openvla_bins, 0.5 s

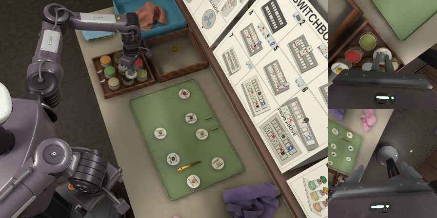R -156 229 827, -1 49 87, -58 71 -40, 110. L -154 -178 1495, -7 61 79, -41 71 -58, 13. Base. Camera 1327, 1 -49 -87

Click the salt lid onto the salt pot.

128 128 128 128 128 128 255 97 84 163 119 124 130 0 128 128 128
